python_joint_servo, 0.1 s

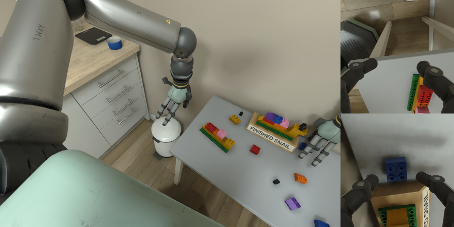R joints 100 37 -128 62 -66 23 -48, 627 -399 46, -4 1 -100, -96 27 4, 50, tips 0 -35 145, 23 102 129, 0 33 146, -23 102 129. L joints 116 30 -125 108 -63 15 -40, 512 168 118, 0 -1 -100, 91 -41 0, 53, tips 0 36 145, 23 -102 129, 0 -34 146, -23 -103 129. Torso joints 686. Base. Camera 123 31 625, 55 26 -80, 42 -91 0
right.servo_j([1.744, 0.644, -2.232, 1.075, -1.160, 0.405, -0.842])
right.gripper.move(0.050)
right.move_thumb(0.000, -0.035, 0.145)
right.move_index(0.023, 0.102, 0.129)
right.move_middle(0.000, 0.033, 0.146)
right.move_ring(-0.023, 0.102, 0.129)
left.servo_j([2.025, 0.529, -2.185, 1.884, -1.094, 0.258, -0.700])
left.gripper.move(0.053)
left.move_thumb(0.000, 0.036, 0.145)
left.move_index(0.023, -0.102, 0.129)
left.move_middle(0.000, -0.034, 0.146)
left.move_ring(-0.023, -0.103, 0.129)
torso.move(0.686)
base.move(0.000, 0.000, 0.000)

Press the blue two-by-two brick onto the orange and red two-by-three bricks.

right.servo_j([1.715, 0.640, -2.230, 1.061, -1.137, 0.395, -0.845])
right.gripper.move(0.041)
right.move_thumb(0.000, -0.030, 0.145)
right.move_index(0.023, 0.102, 0.130)
right.move_middle(0.000, 0.028, 0.146)
left.gripper.move(0.054)
left.move_thumb(0.000, 0.037, 0.145)
left.move_index(0.023, -0.102, 0.130)
left.move_middle(0.000, -0.035, 0.146)
